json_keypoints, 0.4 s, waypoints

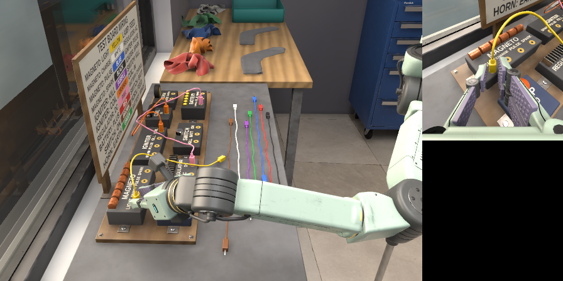R 876 251 76, 64 -54 -54, -64 -77 0, 18. Base. Camera 697 854 594, 5 -85 -52, -100 -4 -2
{"arm": {"points": [799.0, 315.6, 140.9, 888.3, 265.2, 75.8, 863.9, 236.0, 75.9]}, "base": [0.0, 0.0, 0.000]}

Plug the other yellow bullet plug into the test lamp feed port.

{"arm": {"points": [790.0, 322.3, 152.9, 879.1, 271.5, 87.8, 854.6, 242.4, 88.0]}}
